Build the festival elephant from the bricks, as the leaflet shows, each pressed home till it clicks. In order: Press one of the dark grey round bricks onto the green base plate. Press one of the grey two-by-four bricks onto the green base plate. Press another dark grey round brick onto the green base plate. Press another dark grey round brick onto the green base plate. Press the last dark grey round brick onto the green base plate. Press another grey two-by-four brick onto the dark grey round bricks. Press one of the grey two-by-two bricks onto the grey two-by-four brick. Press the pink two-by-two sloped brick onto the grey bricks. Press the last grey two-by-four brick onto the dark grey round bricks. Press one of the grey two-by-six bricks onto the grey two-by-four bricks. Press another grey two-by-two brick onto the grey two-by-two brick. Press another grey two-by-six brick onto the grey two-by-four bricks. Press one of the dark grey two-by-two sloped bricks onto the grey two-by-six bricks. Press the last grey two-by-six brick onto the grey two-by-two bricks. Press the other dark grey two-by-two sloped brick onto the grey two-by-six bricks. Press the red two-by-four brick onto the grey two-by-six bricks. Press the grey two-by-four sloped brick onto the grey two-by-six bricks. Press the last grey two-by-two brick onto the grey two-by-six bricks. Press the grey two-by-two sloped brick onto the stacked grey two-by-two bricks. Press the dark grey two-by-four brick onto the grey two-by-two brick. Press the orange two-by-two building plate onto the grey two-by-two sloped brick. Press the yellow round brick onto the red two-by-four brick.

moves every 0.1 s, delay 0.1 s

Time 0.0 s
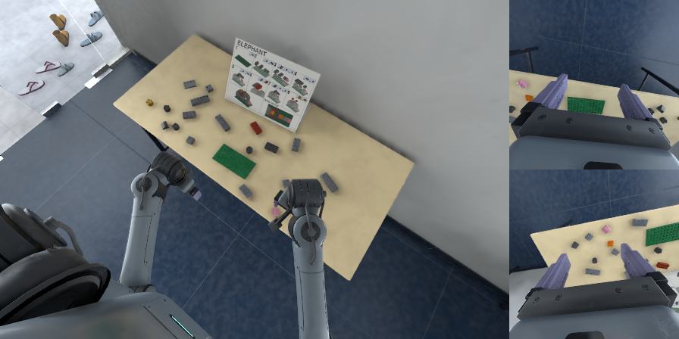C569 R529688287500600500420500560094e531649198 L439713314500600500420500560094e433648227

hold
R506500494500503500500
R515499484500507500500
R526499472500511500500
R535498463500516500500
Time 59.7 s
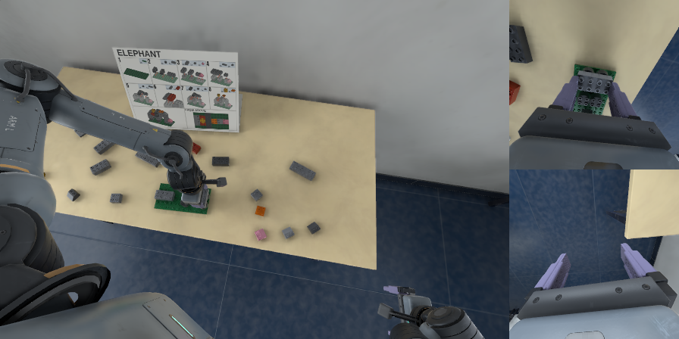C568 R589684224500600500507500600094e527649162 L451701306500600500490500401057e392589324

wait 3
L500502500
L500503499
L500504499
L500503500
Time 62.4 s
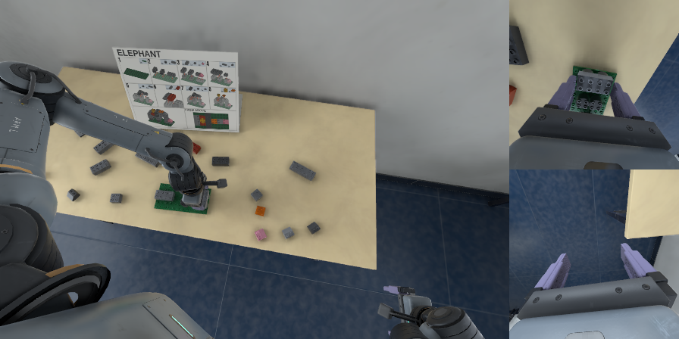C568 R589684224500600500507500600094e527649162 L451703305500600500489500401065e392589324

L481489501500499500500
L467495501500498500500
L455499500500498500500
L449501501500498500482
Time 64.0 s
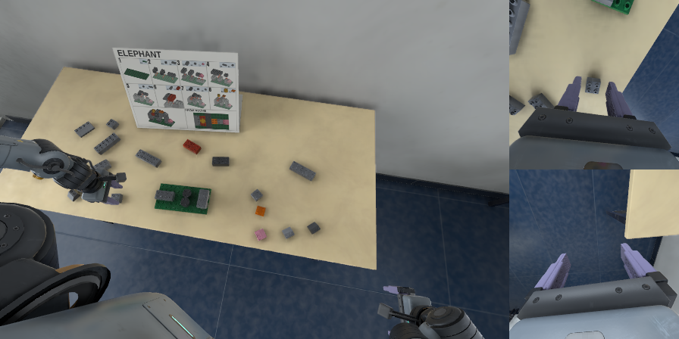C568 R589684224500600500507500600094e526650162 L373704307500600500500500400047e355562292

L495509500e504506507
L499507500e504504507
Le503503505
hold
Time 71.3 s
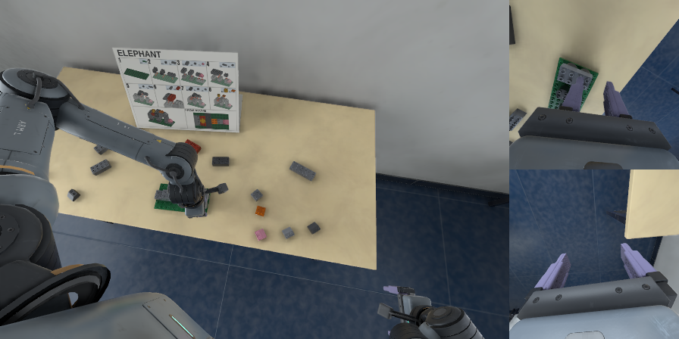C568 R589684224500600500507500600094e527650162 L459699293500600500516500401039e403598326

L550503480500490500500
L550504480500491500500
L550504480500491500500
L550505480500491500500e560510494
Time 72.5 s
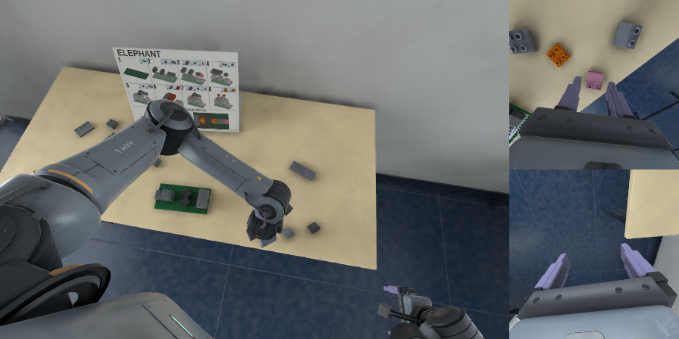C568 R589684224500600500507500600094e527649162 L503707276500600500543500410047e449612320

hold
hold
L500504500
L501510500500499500500
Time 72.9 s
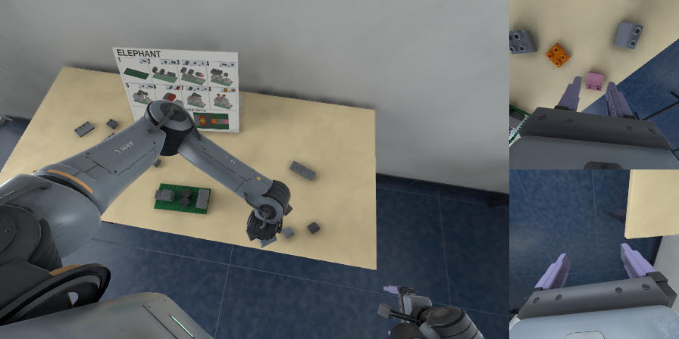C568 R589684224500600500507500600094e527649162 L503708276500600500543500410047e449612320

L501513499
L500513499500500500460
L500508500500500500460
L500503500500500500460
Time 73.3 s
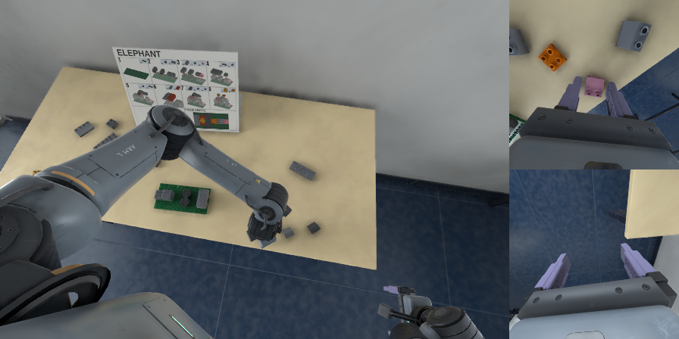C568 R589684224500600500507500600094e527649162 L503713276500600500544500410040e449614319

hold
L500500500500500500467
hold
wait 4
L498492500500495500500
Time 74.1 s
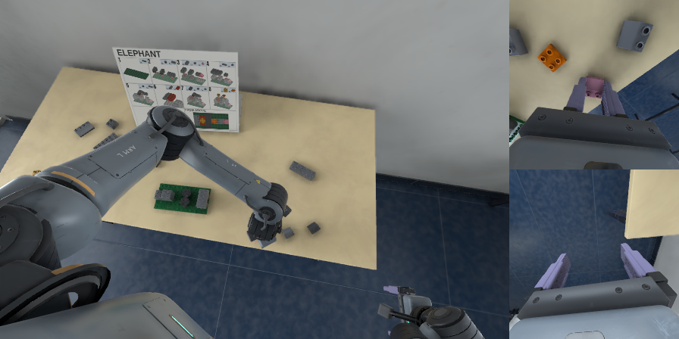C568 R589684224500600500507500600094e527649162 L503713276500600500544500410031e449615319

L493484502500490500500
L482484507500482500500
L470487512500475500500
L464489513500472500500
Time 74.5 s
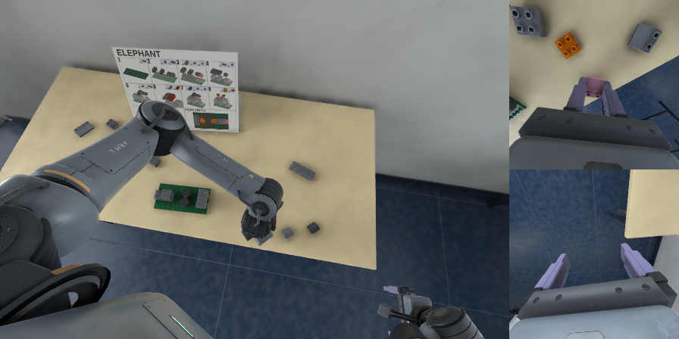C568 R589684224500600500507500600094e526649162 L495706279500600500566500425031e440613322

L463491513500472500500
L464492513500472500500
L464492514500471500500
L464491514500471500500
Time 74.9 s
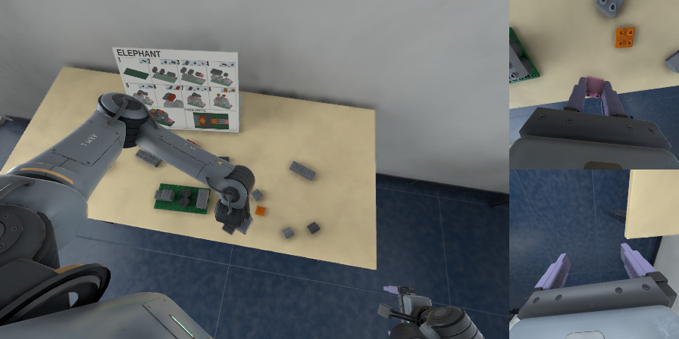C568 R589684224500600500507500600094e526649162 L477702286500600500594500466031e420609324

L464491513500472500500
L464493513500472500500
L463494514500471500500
L463495514499471500500
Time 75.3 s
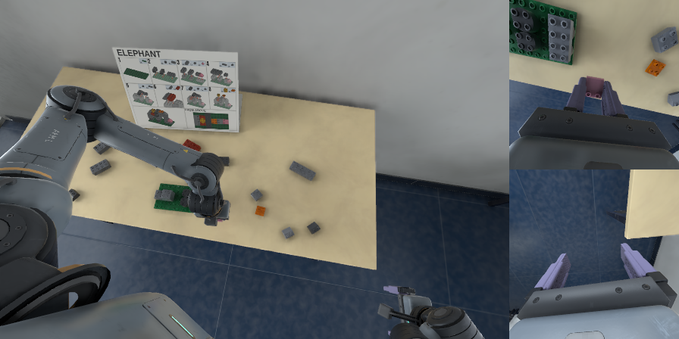C568 R589684224500600500507500600094e527649162 L463699291500600500600500504031e401602323

L463496514500472500500
L463499513500472500500
L464500513500472500500
L463500514500471500500
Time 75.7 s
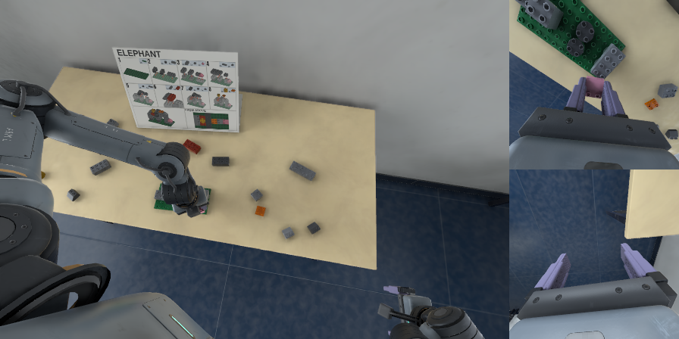C568 R589684224500600500507500600094e527649162 L444698297500600500586500551031e383592317

L463500514500471500500
L463500514500472500500
L463500514500472500500
L463500514500471500500
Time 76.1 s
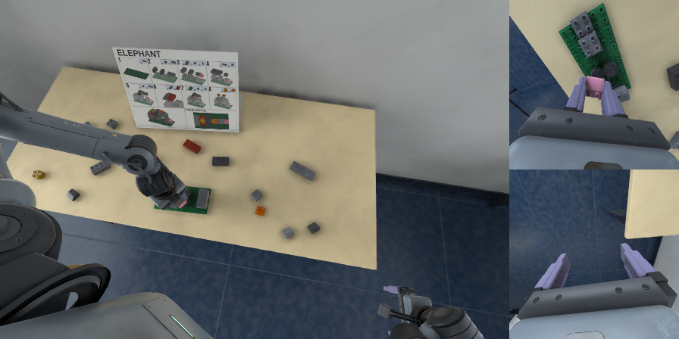C568 R589684224500600500507500600094e527649162 L427698304500600500555500583031e371581311

L463500514500471500500
L463502513500473500500
L466504512500474500500
L477509508500481500500
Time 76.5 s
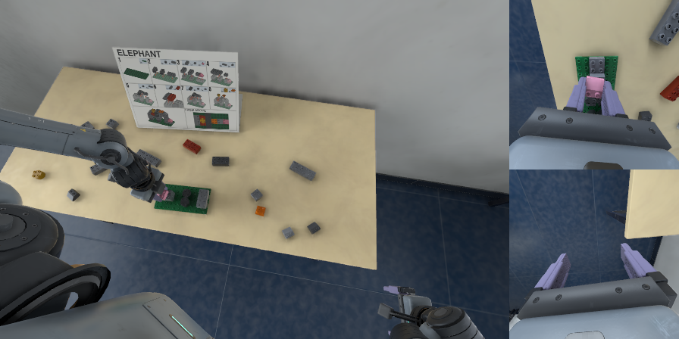C568 R589684224500600500507500600094e527649162 L412699309500600500517500598031e364571305

L489513505500489500500
L497512502500495500500
L500508500
L500505499
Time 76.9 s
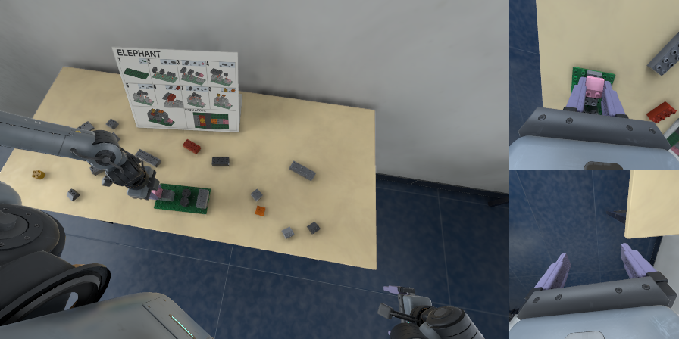C568 R589684224500600500507500600094e527649162 L410704310500600500511500599031e365573306

L499503500
hold
L500501500
hold
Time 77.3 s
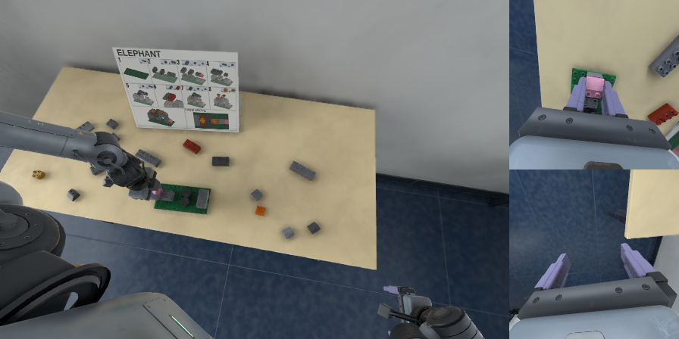C568 R589684224500600500507500600094e527649162 L410705310500600500511500599031e365574306

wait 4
L501500499
L502500499500499500500
L502501499
L501502500
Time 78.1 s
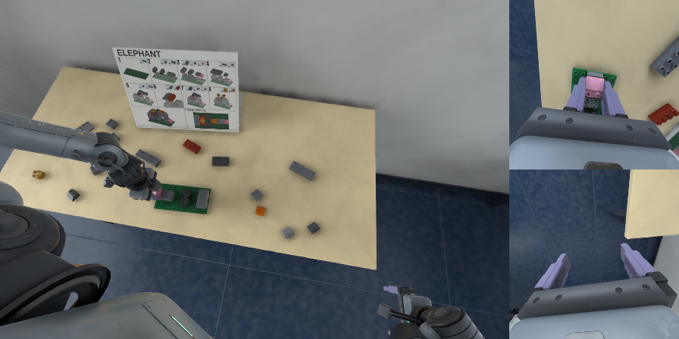C568 R589684224500600500507500600094e527649162 L411705310500600500510500600031e365574306

L500503500
L500503500
L500504500
L500505500
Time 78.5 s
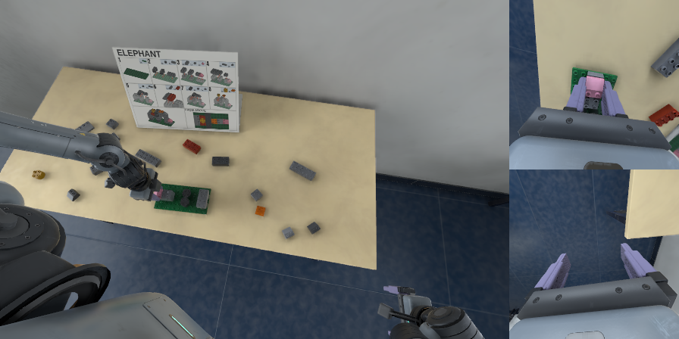C568 R589684224500600500507500600094e527649162 L411706310500600500510500599031e366575306

L500506500
L500507500
hold
L500505500
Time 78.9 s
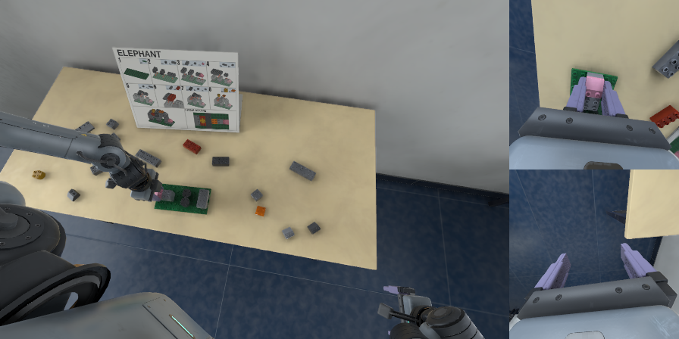C568 R589684224500600500507500600094e527649162 L411707310500600500510500599031e366576307

hold
hold
L500502500
L500500500500500500510
L500500500500500500508
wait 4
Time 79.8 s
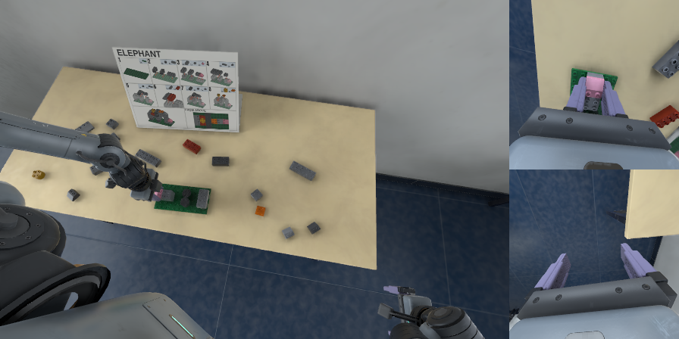C568 R589684224500600500507500600094e527649162 L411706310500600500510500599031e366576307

hold
hold
hold
hold
L500498500
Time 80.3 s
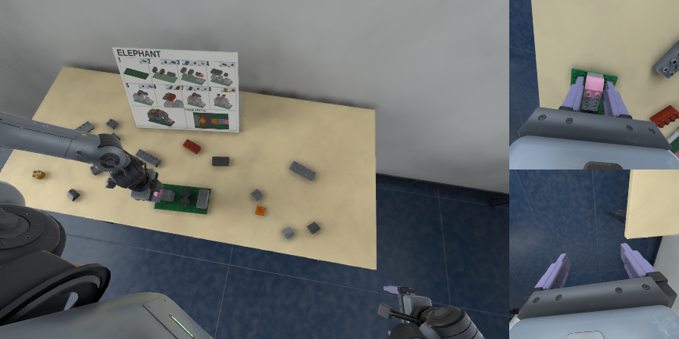C568 R589684224500600500507500600094e527649162 L411707310500600500510500599039e366576307

L500489500500499500500
L498481501500498500500
L490482505500495500500
L481488509500492500500
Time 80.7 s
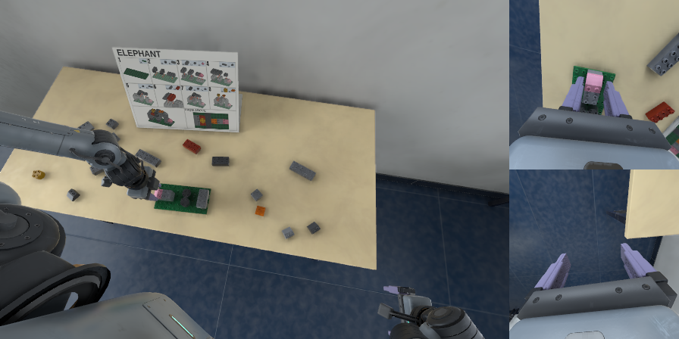C568 R589684224500600500507500600094e527649162 L409700310500600500506500600039e363570304

L468495515500488500500
L456500520500485500500
L450503523500484500500e492488490
L449503524500484500503e494494492
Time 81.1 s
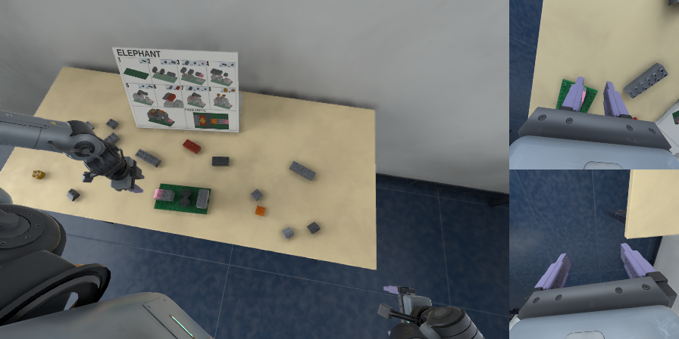C568 R589684224500600500507500600094e526649162 L391700319500600500485500599039e360564300

L450503523500484500500
L450504523500484500500
L449504522500484500500
L450503523500484500500
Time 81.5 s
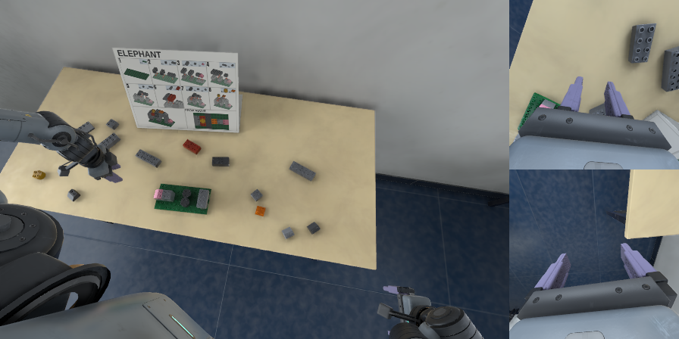C568 R589684224500600500507500600094e526649162 L366702330501600500458501591042e359563299

L454504522500485501500
L459505519500486501500
L472508513501490500500
L484511507501494500500
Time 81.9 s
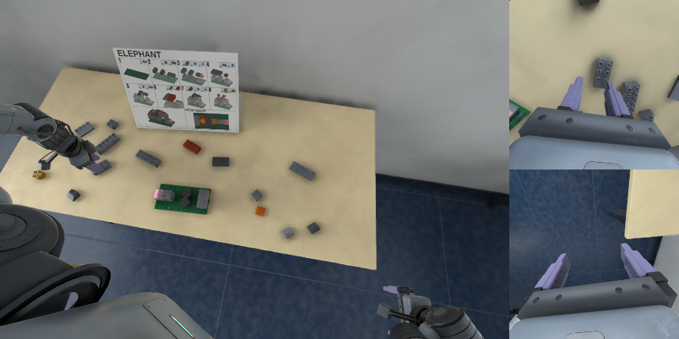C568 R589684224500600500507500600094e526649162 L351705337501600500442500582042e361567301

L494511502
L499507500
L501503500
hold
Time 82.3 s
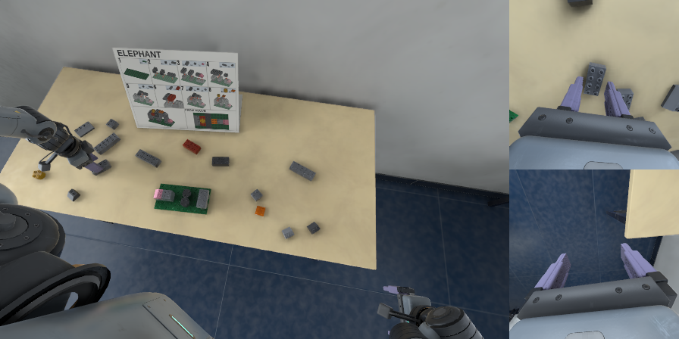C568 R589684224500600500507500600094e526649162 L350707337500600500441500581042e362570303

hold
L500503500500501500500
L500505500500502500500
L500506500
L500505500500501500500
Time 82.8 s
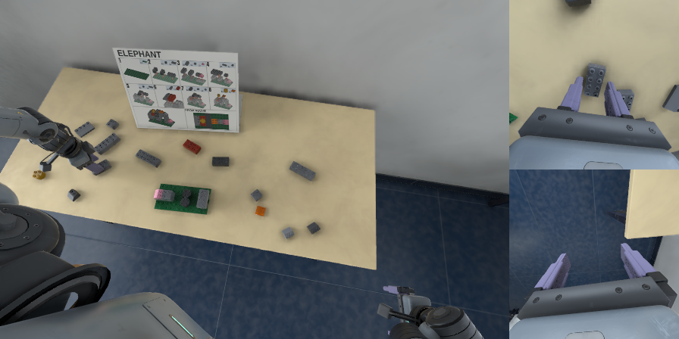C568 R589684224500600500507500600094e526649162 L350709337500600500443500582042e363572303

L500503500
L500502500
hold
hold
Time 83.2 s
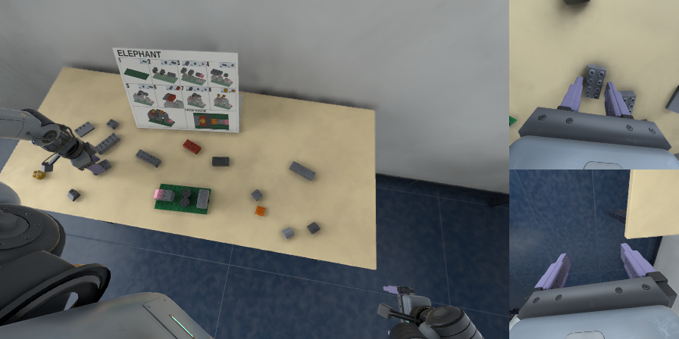C568 R589684224500600500507500600094e526649162 L350710337500600500443500582042e363573304

L500500500500500500460
L500500500500500500460
L500500500500500500460
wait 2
L500500500500500500466
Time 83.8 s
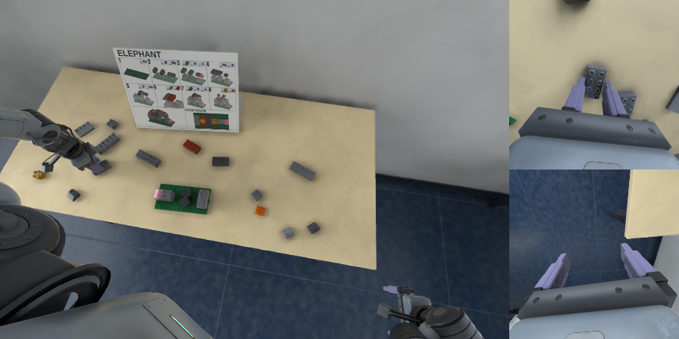C568 R589684224500600500507500600094e526649162 L350710337500600500443500582025e363573304

hold
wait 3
L502492499500499500500
L508484497500496500500
L522482492500492500500
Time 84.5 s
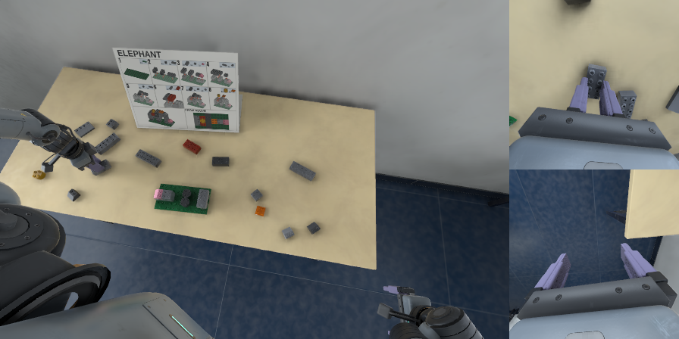C568 R589684224500600500507500600094e526649162 L351707337500600500441500581025e362569302

L538485487500489500500
L549488483499486500500
L553489481499485500500
L554489481500485500500
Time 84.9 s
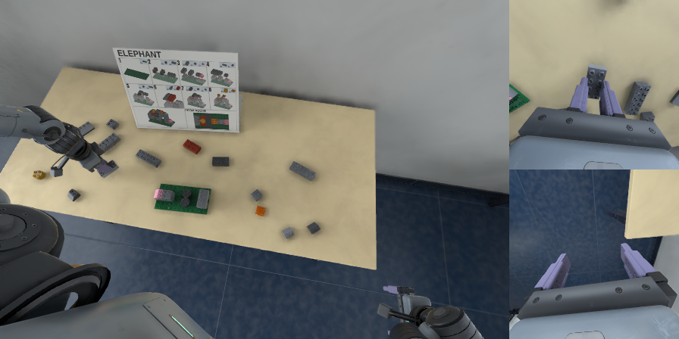C568 R589684224500600500507500600094e526649162 L371701330500600500426500567025e360563299

L554489480500485500500
L554490480500485499500e499503499
L555491481500485499500
L555493481499484500500
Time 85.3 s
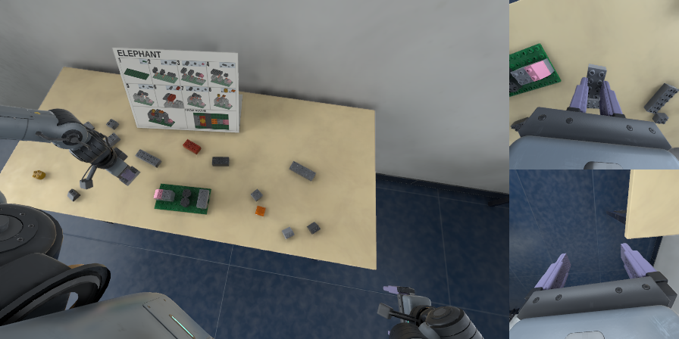C568 R589684224500600500507500600094e527650162 L395696321500600500412500548025e360564299

L555496481499484500500
L556499480500485500500
L555500480500485500500
L551501482500486500500
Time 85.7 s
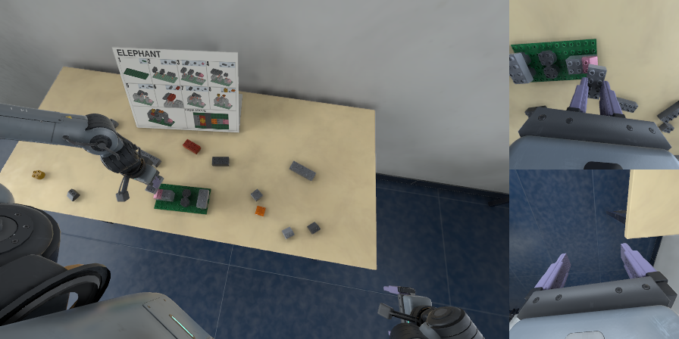C568 R589684224500600500507500600094e527649162 L420694313500600500404500526025e366573307

L545503484500487500500
L532508488500490500500
L518513493500493500500
L507513497
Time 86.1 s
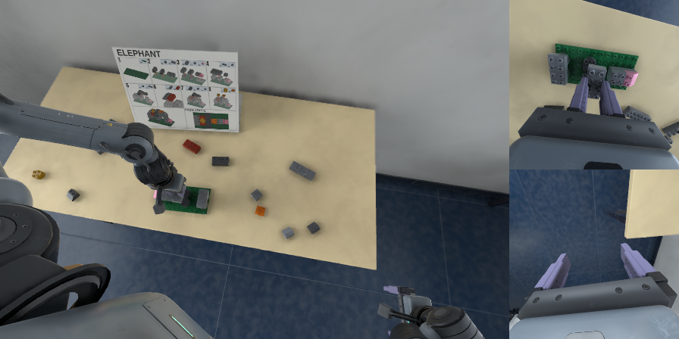C568 R589684224500600500507500600094e527649162 L434697308500600500401500512025e374584314

L501509499e504503503
L500505500e502500502
L500503501e501500501
L500502500
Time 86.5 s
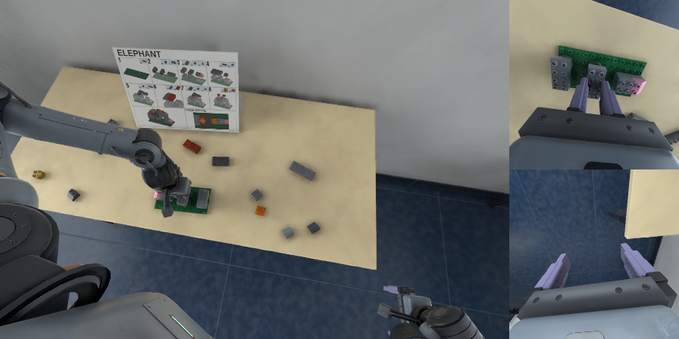C568 R589684224500600500507500600094e527649162 L435701307500600500401500511025e376585314

L500501500
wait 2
L500500500
L500500500500499500500
hold
